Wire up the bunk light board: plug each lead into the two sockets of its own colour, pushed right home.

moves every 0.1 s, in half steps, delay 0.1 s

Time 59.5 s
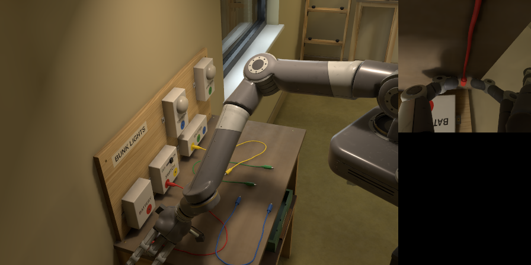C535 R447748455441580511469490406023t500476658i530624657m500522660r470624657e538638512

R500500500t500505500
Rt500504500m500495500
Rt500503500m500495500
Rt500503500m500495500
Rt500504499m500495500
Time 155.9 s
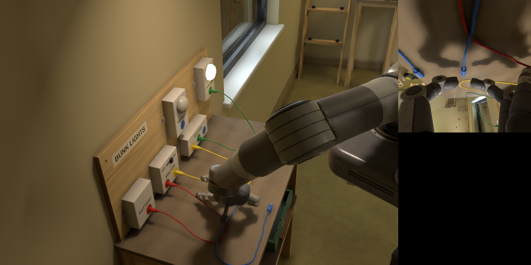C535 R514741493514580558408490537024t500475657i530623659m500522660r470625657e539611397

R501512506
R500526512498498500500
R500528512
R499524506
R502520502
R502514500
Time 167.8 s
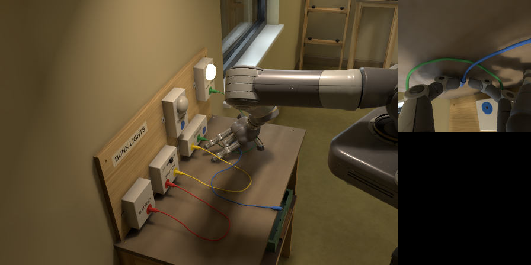C535 R518748579462583541418491444013t500480658i530624657m500516660r470624657e521628477

Rt500504500m500495500
Rt500504500m500495500
Rt500502498i500499501m500495497r500499501
Rt500509494i500494505m500484489r500495504
R502502500t500512492i500493506m500480486r500493506
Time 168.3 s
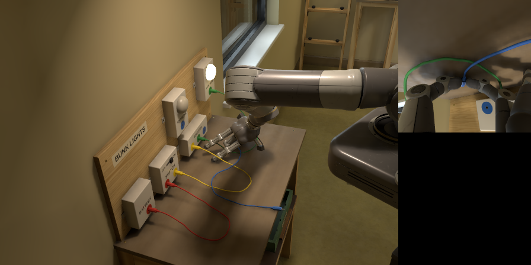C535 R518748579462583541418491444007t500482658i530623658m500512659r470623659e521628477

R515496493t500513492i500492506m500480488r500492506
R532488487t500514492i500492506m500479487r500492506
R547478478i500492506m500478487r500492506
R553470477498496502500t500515491i500492505m500478486r500492505e501474504
R527468490486482514500t500513492i500492505m500480488r500492505e518468562
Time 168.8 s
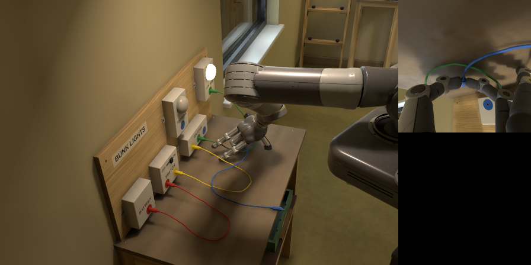C535 R528743574461583541418490443006t500482658i530612667m500512660r470611668e521624477

R495470505476466528500t500515490i500492505m500477485r500492505e542462623
R470472517467458534500t500516490i500492505m500476484r500492505e560468642
R457470521463456532500t500518489i500492505m500474483r500493504
R455474520462458529500i500492504m500474482r500496502
R455476522464460526500t500518488i500495502m500473481
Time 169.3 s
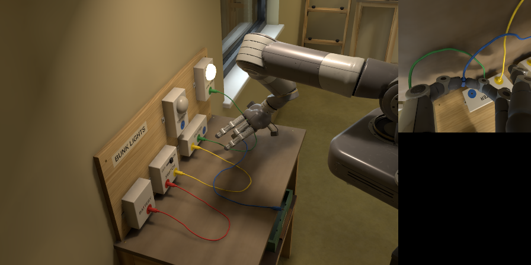C535 R519736576432574498450452428006t500483659i530600674m500512660r470600674e537618511

R453488524469466519500t500519488m500472480r500498500
R448502527474472514500
R449510523483482509500t500518488i500499501m500473481r500498501
R461514519492492503500t500519487i500498501m500471479r500498501
R474512512m500472480r500497502
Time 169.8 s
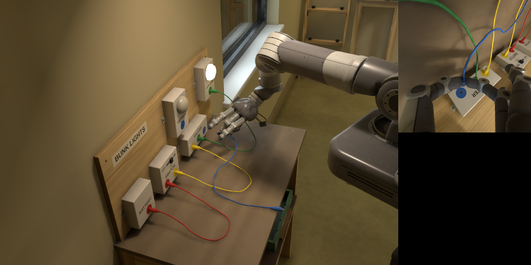C535 R506736582428562469472433431006t500483659i530597675m500512661r470597675e552629528

R488506504t500517489i500497501m500474482r500497501
Rt500514491i500495502m500479486r500494502
Rt500511493i500495502m500484490
Rt500510494i500498501m500484491r500498501
Ri500501500r500501500
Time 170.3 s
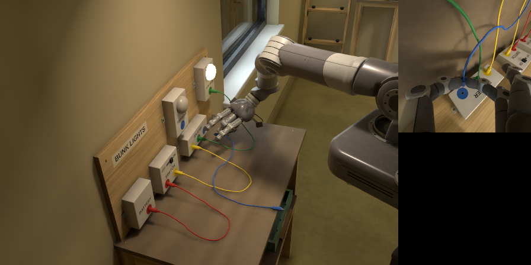C535 R505737582428562469472433431006t500483659i530591677m500512661r470591677e552631528

hold
Ri500502499r500502499
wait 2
R484492515498496498500
R468486528497490496500
R466490526497492496500
R470496517
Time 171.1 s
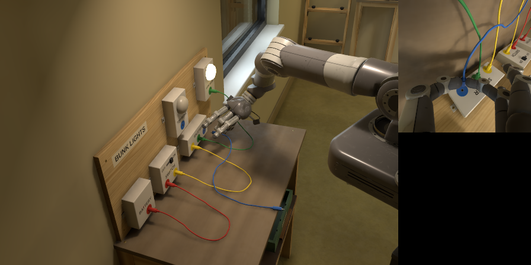C535 R501735586431563465474433431006t500483659i530594676m500512661r470593676e555635530

R479496509502500498500t500511493i500501500m500483490r500501500
R487498504t500513492m500480488
R490500504500500500500t500515490m500477485
R492500503t500517489m500475483
R494498503t500519487m500472480
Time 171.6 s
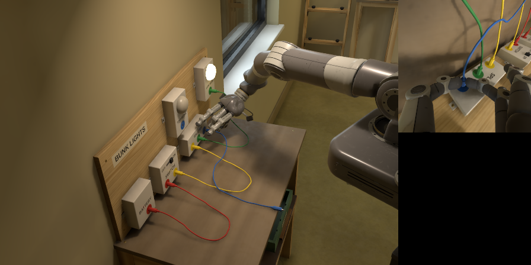C535 R496735588432563464474433431006t500483659i530595676m500512661r470595676e557637531

R494498503t500517489i500499500m500475483
R492498503t500519487m500472480
R492498503t500520486m500470478
R490498504502500500500
R489498506
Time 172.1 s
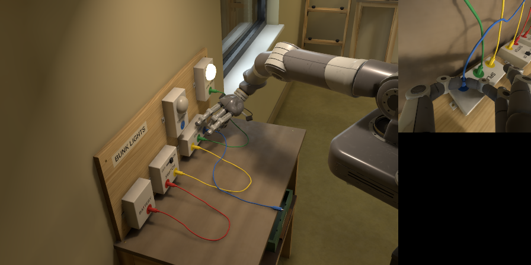C535 R496735588432564464474433431006t500483659i530594676m500512661r470594676e557638531

hold
hold
hold
R490498504
R488498504
hold
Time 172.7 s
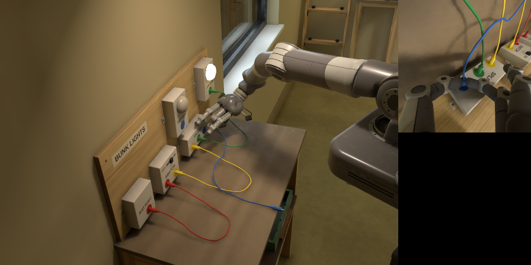C535 R495735589432564464474433431006t500483659i530594676m500512661r470594676e557638531

hold
R487498504
R485498505
R483498507
hold
R486500502
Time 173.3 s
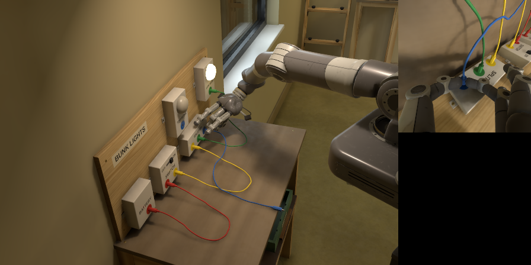C535 R494735590432564464474433431006t500483659i530594676m500512661r470594676e558639532

hold
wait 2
Rt500516490m500476484
R498500500t500506497m500491496
Rt500499500m500501500
R500502498t500498500m500502500
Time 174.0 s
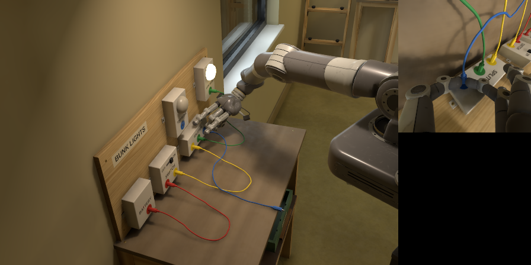C535 R493735589431564465474433431006t500482659i530594676m500512661r470594676e558639532

R501506494t500496500m500504500
R505512491t500494500i500506497m500507500r500506497
R505512491t500492500i500516492m500509500r500516491
R505512491t500496499i500517491r500520489
Ri500519488r500519487
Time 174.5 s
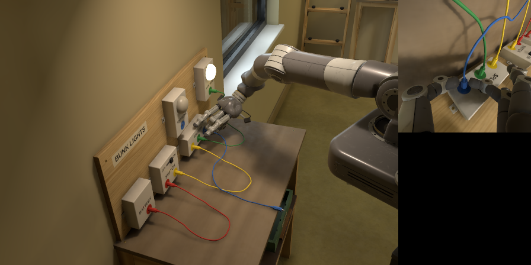C535 R494737588432564465474433430022t500475659i530607670m500521661r470609669e556639531

Ri500515489r500514490
Ri500512491r500509492
Rr500506495
Rt500505500i500503497m500495499
R500498500i500501499m500494499
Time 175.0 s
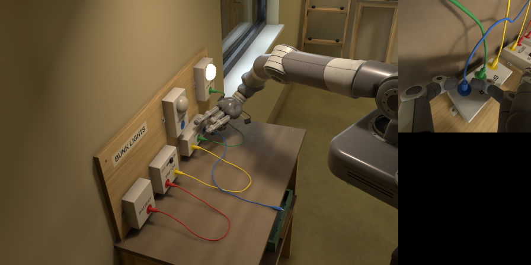C535 R494738587432564465474433430024t500475658i530624658m500522661r470621660e556639531

R500496500t500505500
Rt500504500m500495500
Rt500503500m500495500
Rt500498500m500495500
Rt500502498i500502498m500495497r500502498
